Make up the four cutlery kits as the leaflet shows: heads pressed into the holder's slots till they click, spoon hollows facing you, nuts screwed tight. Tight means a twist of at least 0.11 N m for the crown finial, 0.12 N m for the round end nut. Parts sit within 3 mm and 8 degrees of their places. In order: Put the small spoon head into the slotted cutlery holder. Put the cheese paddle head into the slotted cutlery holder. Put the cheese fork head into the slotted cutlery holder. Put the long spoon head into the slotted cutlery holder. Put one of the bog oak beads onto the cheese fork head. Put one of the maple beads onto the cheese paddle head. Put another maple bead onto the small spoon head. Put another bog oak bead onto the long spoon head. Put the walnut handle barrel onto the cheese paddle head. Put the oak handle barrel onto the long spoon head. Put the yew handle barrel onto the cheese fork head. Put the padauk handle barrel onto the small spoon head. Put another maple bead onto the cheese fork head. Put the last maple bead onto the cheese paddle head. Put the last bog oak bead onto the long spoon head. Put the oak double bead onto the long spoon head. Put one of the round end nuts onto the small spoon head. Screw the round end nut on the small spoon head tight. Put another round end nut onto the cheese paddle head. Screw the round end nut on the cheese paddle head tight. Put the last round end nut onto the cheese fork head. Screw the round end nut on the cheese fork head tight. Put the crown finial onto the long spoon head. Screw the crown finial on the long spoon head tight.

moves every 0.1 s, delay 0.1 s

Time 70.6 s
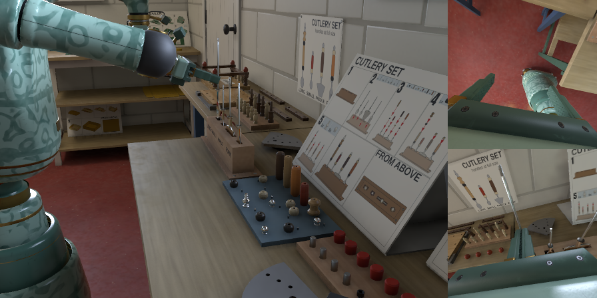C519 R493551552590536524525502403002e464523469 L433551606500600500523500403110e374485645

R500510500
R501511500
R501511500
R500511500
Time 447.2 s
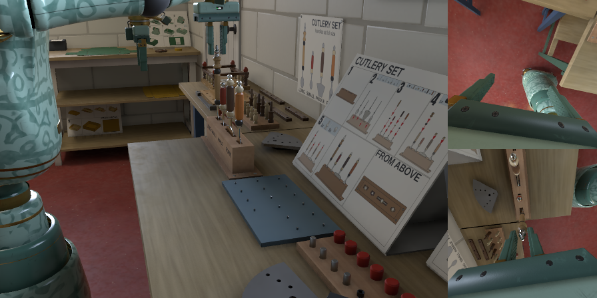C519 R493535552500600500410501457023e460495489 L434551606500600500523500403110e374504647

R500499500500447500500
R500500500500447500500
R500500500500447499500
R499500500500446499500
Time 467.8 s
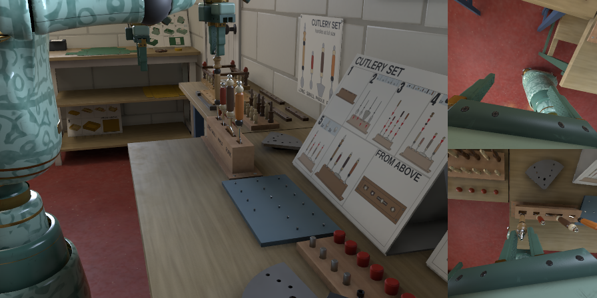C519 R493535552501600500558500419023e460499490 L434551606500600500523500403110e374504647

R499500500500451500500e500502501
R500500500499450499500
R500499499500451499500
R499500500500455500500
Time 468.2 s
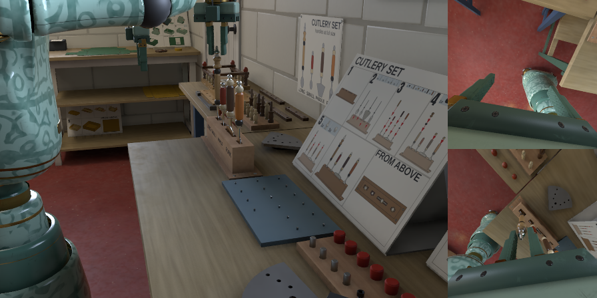C519 R493535552501600500598499481023e459501491 L434551606500600500523500403110e374504647

R500500500500472500500
R500500500500490500500
hold
hold
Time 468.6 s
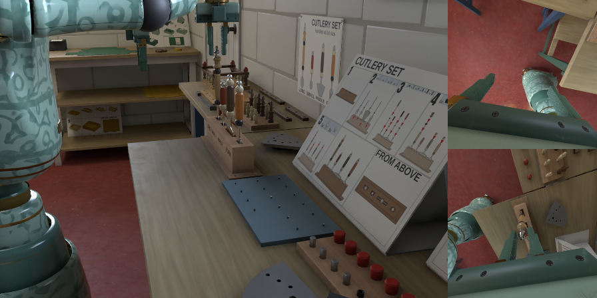C519 R493535552501600500599499516023e459503492 L434551606500600500523500403110e374504647

R499499499500504500478
R499499499500518500500
R500499500500533500500
R500499500500541500500
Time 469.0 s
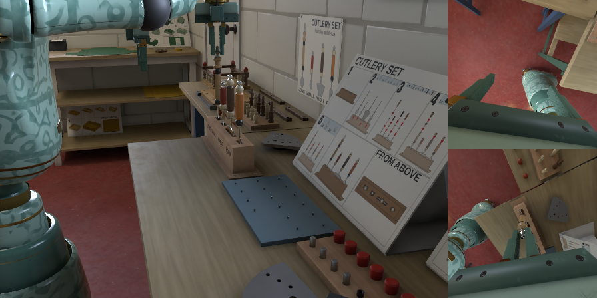C519 R493535552501600500600499497013e459502491 L434551606500600500523500403110e374504647

R499500500500542500500
R500500499501542500500
R500501499501542500500
R500501500500542500500
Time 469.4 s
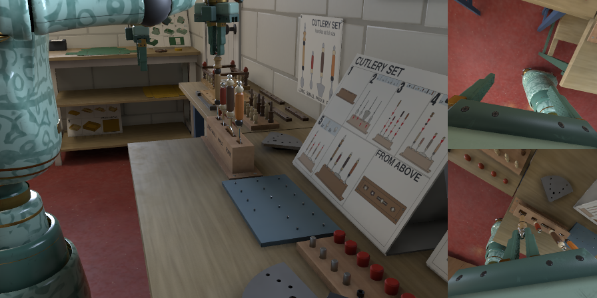C519 R493535552501600501579499438013e460500490 L434551606500600500523500403110e374504647

R500501500500542501500
R500501500500542500500
R499501499500542500500
R499501499500542500500
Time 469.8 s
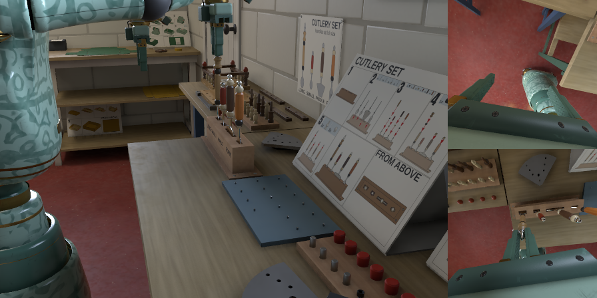C519 R493535552501600500526500403013e460497489 L434551606500600500523500403110e374504647

R500500500500539500500
R500500500500524500500
hold
R499501500500502500500
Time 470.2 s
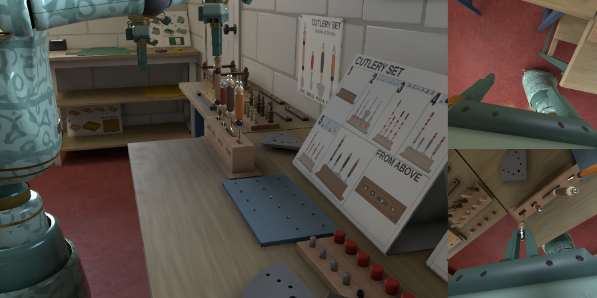C519 R493535552501600500482500402013e460495489 L434551606500600500523500403110e374504647

hold
hold
R499501498
R498501498
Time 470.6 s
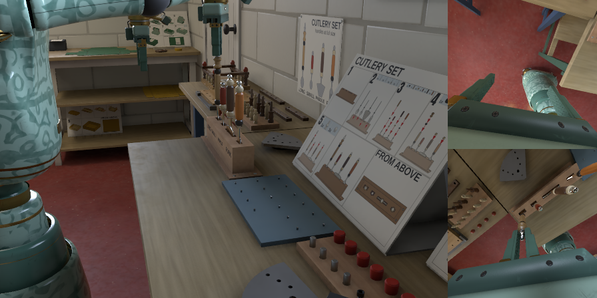C519 R493535552501600500481500402013e460495488 L434551606500600500523500403110e374504647

R498501498
R499501498500500501500
hold
hold
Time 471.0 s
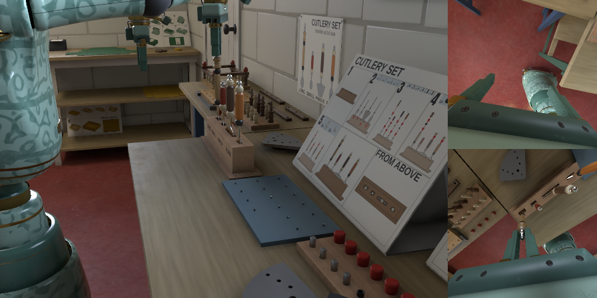C519 R493535552501600501481501402013e461495487 L434551606500600500523500403110e374504647

R499501499
hold
hold
R500499500500500500500
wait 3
R499499499500500500518
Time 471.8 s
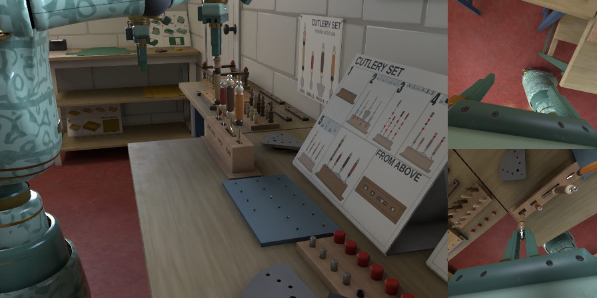C519 R493535552501600501481501402013e461495487 L434551606500600500523500403110e374504647

hold
hold
hold
R500500500
hold
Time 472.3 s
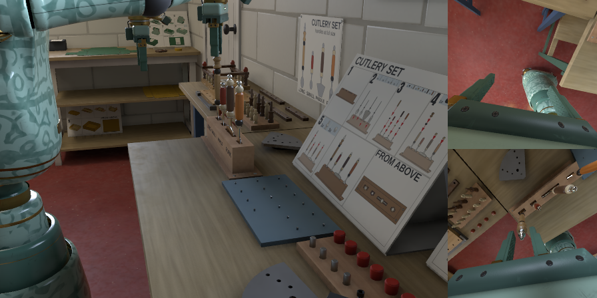C519 R493535552501600501481501402031e461495487 L434551606500600500523500403110e374504647

R499498500
R499494499
R499490499
R499485499
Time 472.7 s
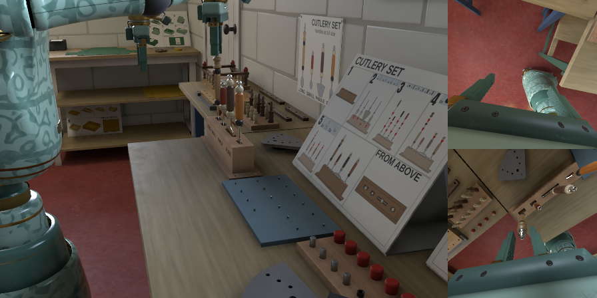C519 R492534552501600501481501402031e461495487 L434551606500600500523500403110e374504647

R499481500
R499477499
R501480492500498500500
R506491476499494500500
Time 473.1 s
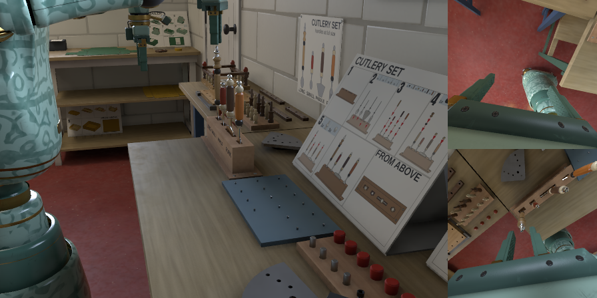C519 R492526551501600501481501402031e459490488 L434551606500600500523500403110e374504647

R510501462499491500500
R511508454500489500500
R511512452500489500500
R512513451500489500500
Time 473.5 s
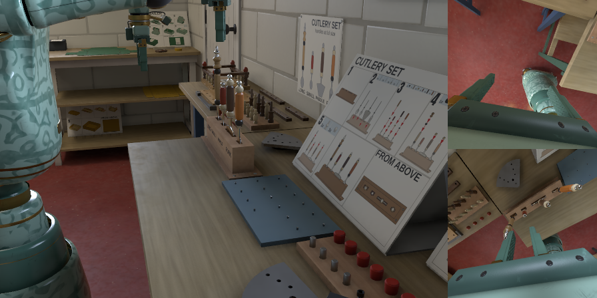C519 R496525537501600500493500400031e466491474 L434551606500600500523500403110e374504647

R512513451499488501500
R512513451499488501500
R511512454499489500500
R510511458499490500500
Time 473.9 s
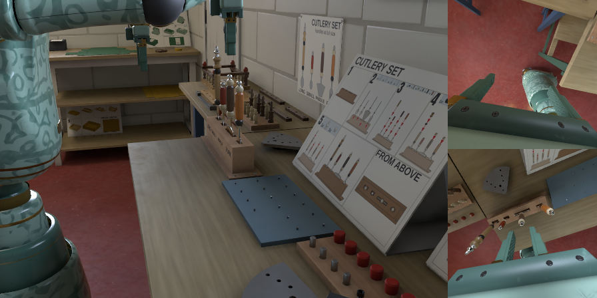C519 R502531516501600500511500401031e469499454 L434551606500600500523500403110e374504647

R508511465500492500500
R505513476500494501500e498507480
R503513485
R502511494499499500500
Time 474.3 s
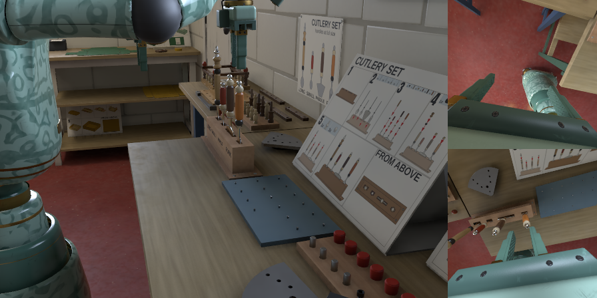C519 R506537501501600501523500403031e469504442 L434551606500600500523500403110e374504647

R500509499
hold
hold
hold
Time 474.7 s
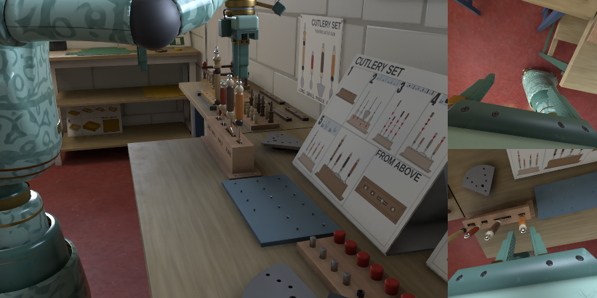C519 R507540499501600500524499403031e468506441 L434551606500600500523500403110e374504647

hold
hold
R499504499
R499507499
R499507499
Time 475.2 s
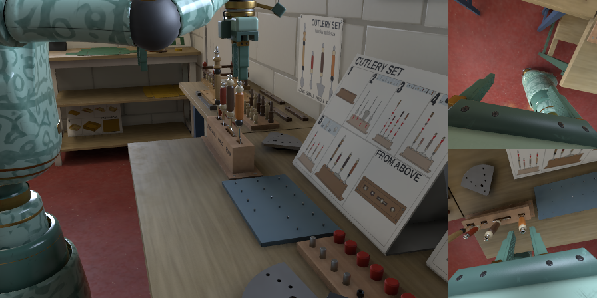C519 R507542499501600500524499403031e468507440 L434551606500600500523500403110e374504647

R500506499
R500505499
R499504500
R499502500
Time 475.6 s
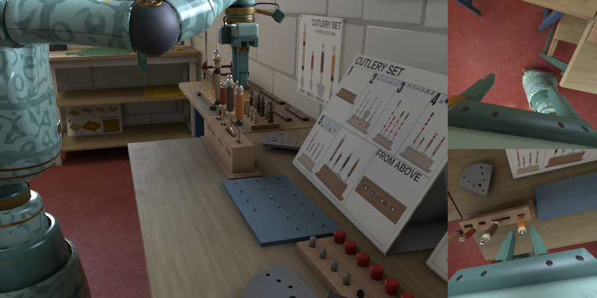C519 R507544499501600500524499403031e468509440 L434551606500600500523500403110e374504647

hold
hold
R500499500500500500470
hold
hold
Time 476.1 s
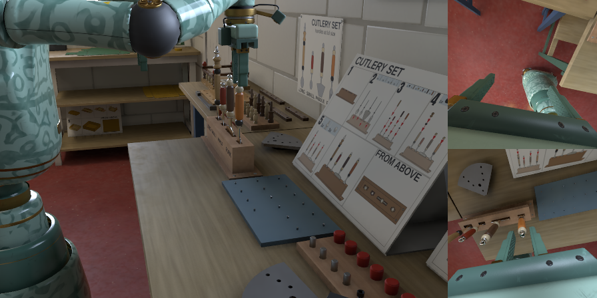C519 R507545499501600500524500403022e468509440 L434551606500600500523500403110e374504647

hold
R499500501
R499500502
R499500503501501500500
hold
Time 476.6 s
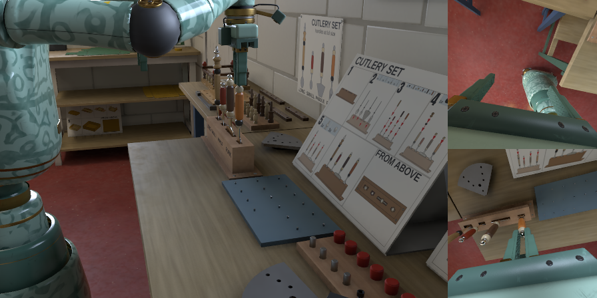C519 R507545499501600499524499403011e468509441 L434551606500600500523500403110e374504647

hold
hold
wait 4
R500500500500500500523
hold
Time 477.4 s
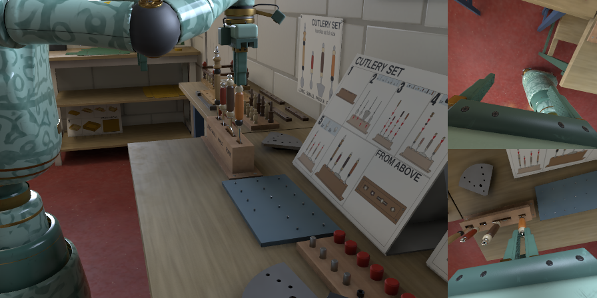C519 R507545500501600500523500403011e468509441 L434551606500600500523500403110e374504647

hold
hold
hold
hold
R499497500
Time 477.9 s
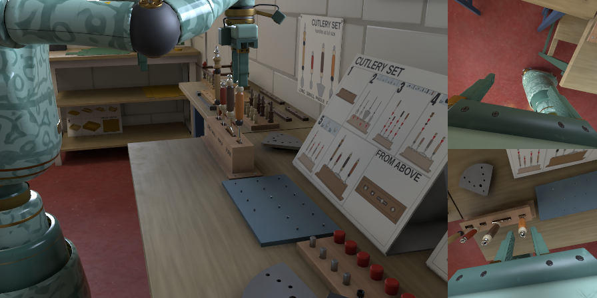C519 R507545500501600500523500403034e468509441 L434551606500600500523500403110e374504647

R499492500
R499488500
R499487500
R500489500
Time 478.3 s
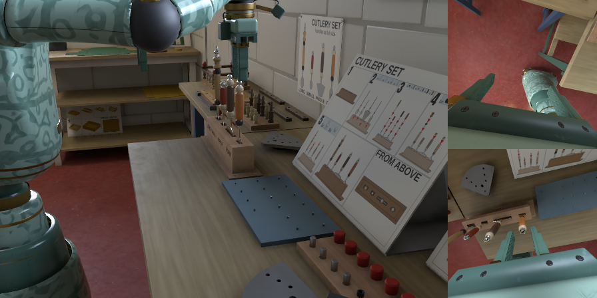C519 R507540500501600500523500403034e468506441 L434551606500600500523500403110e374504647

hold
hold
hold
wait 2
R499499500500500500506
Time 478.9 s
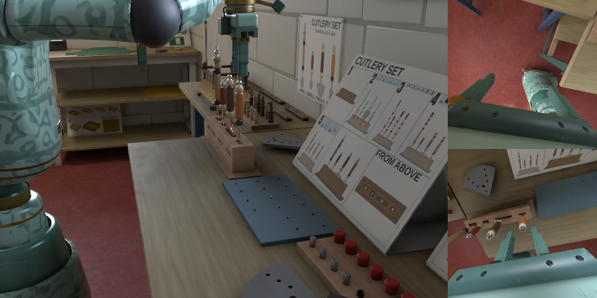C519 R507539500501600500523500403034e469505441 L434551606500600500523500403110e374504647

hold
hold
R500500499
hold
hold
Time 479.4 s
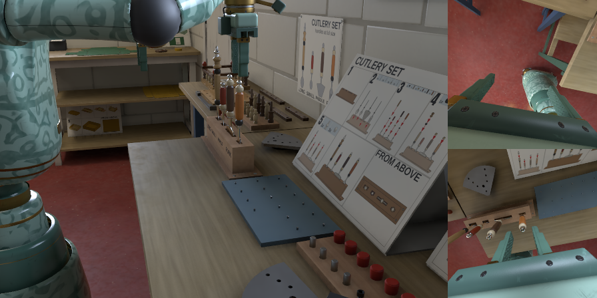C519 R507539500501600500523500403040e469505441 L434551606500600500523500403110e374504647

R499496500
R499490500
R494487497
R486487491
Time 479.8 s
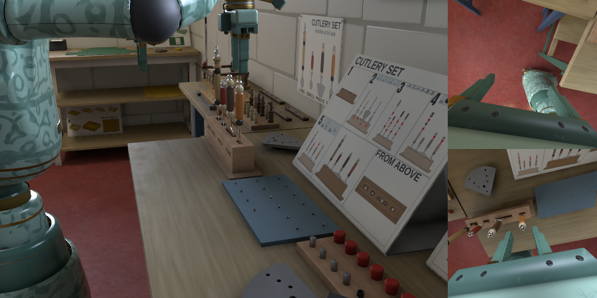C519 R506537500501600500523500403040e469504441 L434551606500600500523500403110e374504647

R476489484
R467493478
R461496474
R458497473
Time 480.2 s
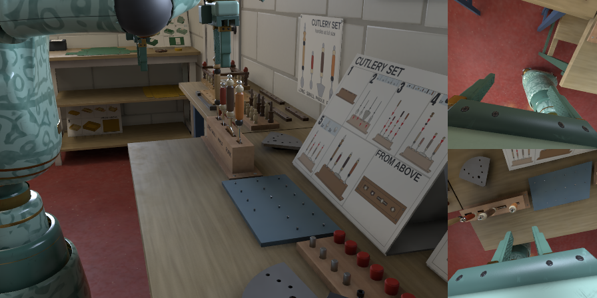C519 R495533492502600500523500403040e466500430 L434551606500600500523500403110e374504647

R459499474
R463499476
R469499480
R476499485
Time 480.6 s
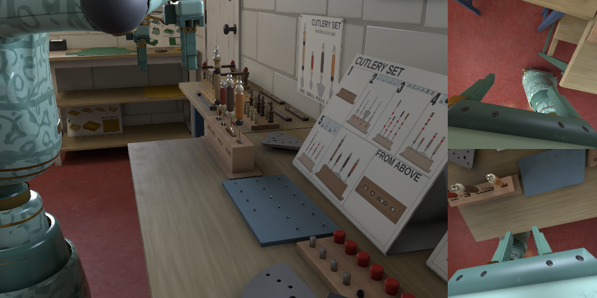C519 R479532481502600500523500403040e460498414 L434551606500600500523500403110e374504647

R482499489
R487499492
R491500494
hold
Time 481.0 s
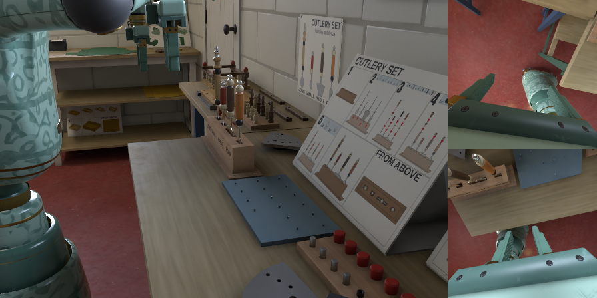C519 R472532476501600500523500403040e455497408 L434551606500600500523500403110e374504647

hold
hold
hold
hold
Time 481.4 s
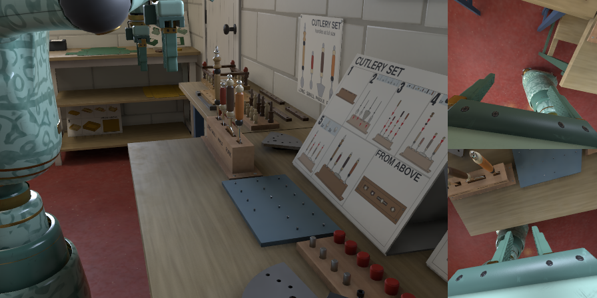C519 R471532476501600500523500403040e455497407 L434551606500600500523500403110e374504647

hold
hold
hold
hold
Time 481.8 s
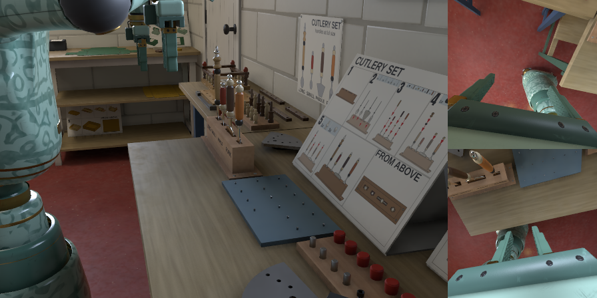C519 R471532476501600500523500403040e455497407 L434551606500600500523500403110e374504647

hold
hold
hold
hold
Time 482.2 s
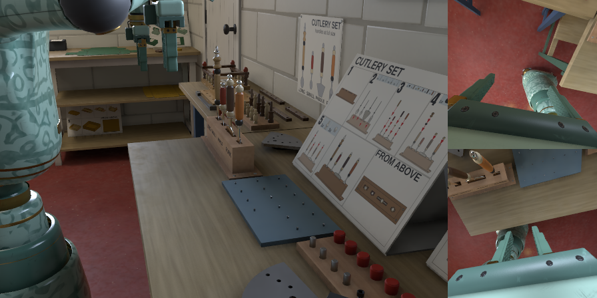C519 R471532476501600500523500403040e455497407 L434551606500600500523500403110e374504647

done
